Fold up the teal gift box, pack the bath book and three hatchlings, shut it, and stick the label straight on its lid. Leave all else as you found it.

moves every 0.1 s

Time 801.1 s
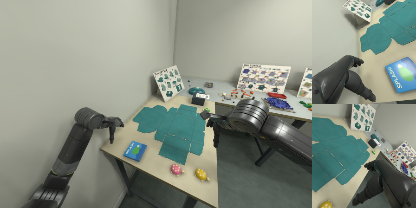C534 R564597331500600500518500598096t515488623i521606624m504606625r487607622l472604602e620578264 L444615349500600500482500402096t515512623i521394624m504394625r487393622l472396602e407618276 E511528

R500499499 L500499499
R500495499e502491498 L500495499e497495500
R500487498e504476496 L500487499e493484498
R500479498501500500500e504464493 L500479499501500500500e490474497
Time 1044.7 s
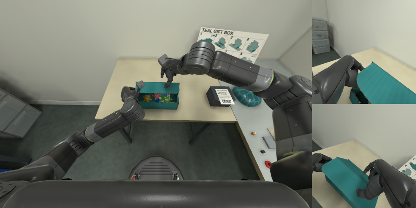C556 R511589343475597502477492597035t515512624i515581625m506543574r490540566l478539559e604562298 L474610347532562571587510452000t517462624i519447626m507455563r490457556l478459551e415614273 E500552

R500508499
R500507499
hold
Rt500501500
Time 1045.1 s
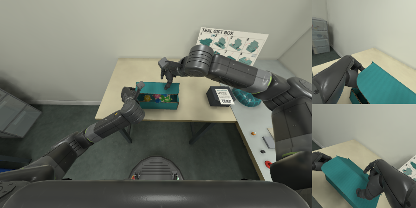C556 R512590343475597502477492597035t515512624i515581625m506543574r490540566l478539559e604563298 L474610347532562572587510452000t517462624i519447626m507455563r490457556l478459551e415614273 E500552

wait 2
Lt500493498i500507497
Lt501500500i500501500
Lt500501500i500499500
Lt500501500i501499500
Rt500501501 Lt499502500i500498500
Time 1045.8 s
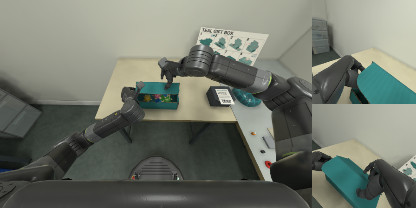C556 R512591343475597502477492597035t515513624i515581625m506543574r490540566l478539559e604563297 L474610347532562571587510452000t517464625i519445626m507455563r490457556l478459551e414614273 E500552

Rt500501501 Lt500503500i500497500
Lt499509499i498491499m500501504r500502503l500500502
Lt499516499i498486500m500500506r500501503l500501503
Lt499517499i498487500m500500506r500502506l501502506
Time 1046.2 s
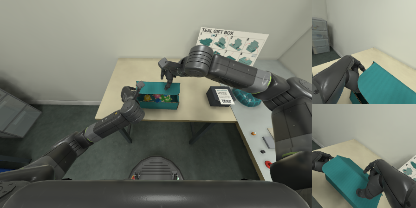C556 R512591343475597502477492597035t514512625i515581625m506543574r490540566l478539559e604563297 L474610347532562571587510452017t516476624i517433626m507455568r490458559l478459553e414614273 E500552

Lt499514499i498493500m500500506r500501503
Rt502501500 Lt499508499m500501505r500500502l500500503
Lr500500502l500500502
Rt502502499 Lt500501500
Lt500498501r500500502
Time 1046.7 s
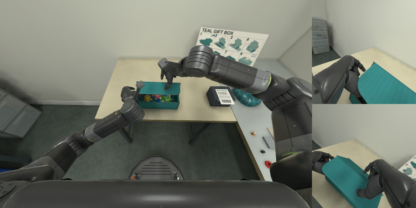C556 R512591343475597502477492597035t515512624i515581625m506543574r490540566l478539559e604563297 L474610347533562571587509452028t514486623i515429625m507456574r490459563l478461558e414614273 E500552

Lt501497501r500500502l500500501
Lt501496501
Lt501496501
L500499499t501503500i500494500r500501501
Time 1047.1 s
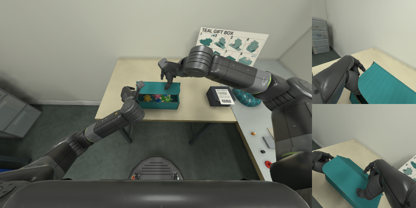C556 R512591343475597502477492597034t515513624i515581625m506543574r490540566l478539559e604563297 L474610347532562571587510452024t515481624i515428625m507456574r490459565l478461559e414614273 E500552

L499499493t501511500i500489500
L498500487t501518499i500485500
Rt501501501 L497501483t501523498i500483500e494500493
L496501483t500518499i500483500
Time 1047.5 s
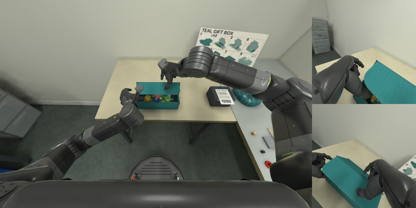C556 R511591343475597502477492597034t516514624i515581625m506543574r490540566l478539559e604564297 L474611342532562571587510452056t516503623i515408626m507456574r490460566l478461559e413615271 E500552

L495500483t499513499i500485499
L493499483i500489498
L483495486
Rt500499500 L473491491500501501500e472490489
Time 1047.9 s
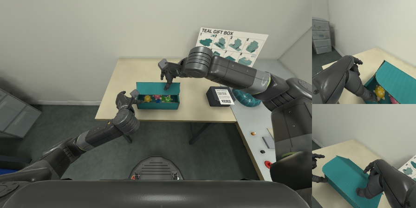C556 R511592343475597502477492597033t516514625i515581625m506543574r490540566l478539559e604564297 L469610336532563571587510452072t515512623i515395624m507456574r490460566l478461559e409615267 E500552

L470487497498506502500e463480492
L473486503496511504500e459472494
Rt499499499 L480486508494515506500
L486488510493517506500
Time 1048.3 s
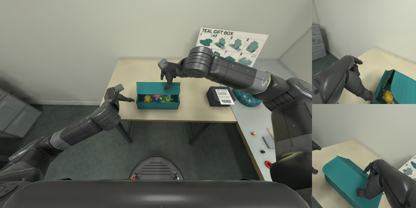C556 R512591343475597502477492597034t516513624i515581625m506543574r490540566l478539559e605563297 L459605337539569561577511438072t515512623i515394624m507456574r490460566l478461559e394605264 E500552

Rt499500500 L491489511493518506500
L492490511493518507500
L492490511493517507500
L491490511493517507500
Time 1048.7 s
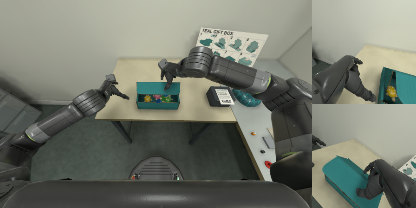C556 R512591343475597502477492597034t516513625i515581625m506543574r490540566l478539559e605563297 L456602341545579543558510419072t515512623i515394624m507456574r490460566l478461559e384593264 E500552

L491490511493517506500
L492490512493518506500
L493490512494518506500
Rt499499500 L494490512494518506500
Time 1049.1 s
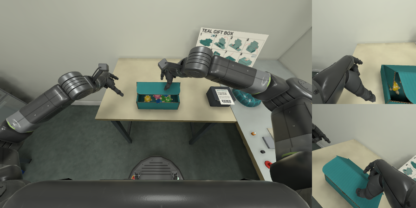C556 R512591343475597502477492597034t516513625i515581625m506543574r490540566l478539559e605563297 L453599346546586523535506407072t515512623i515394624m507456574r490460566l478461559e379583265 E500552

L495491512495518507500
L497493513496518507500
Rt499500500 L500494514497518507500
Rt498500500 L502495514498518507500
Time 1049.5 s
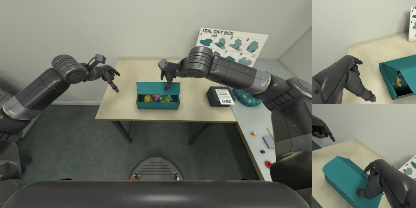C556 R512591343475597502477492597034t515513625i515581625m506543574r490540566l478539559e605563297 L451596351541591507510503401072t515512623i515394624m507456574r490460566l478461559e380578270 E500552

L505497515500519507500
L506499516501519506500
L508499516502518506500
L509499516503518506500
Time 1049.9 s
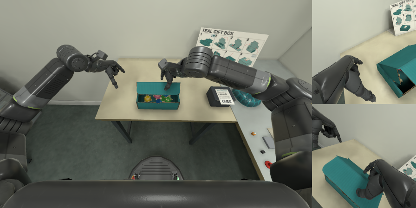C556 R512591343475597502477492597035t515512625i515581625m506543574r490540566l478539559e605563297 L454596357533594498483504402072t515512623i515394624m507456574r490460566l478461559e384578277 E500552

L510500516503519507500
Rt499500499 L509500517503519507500
L509500516503519506500
L509500516503518506500
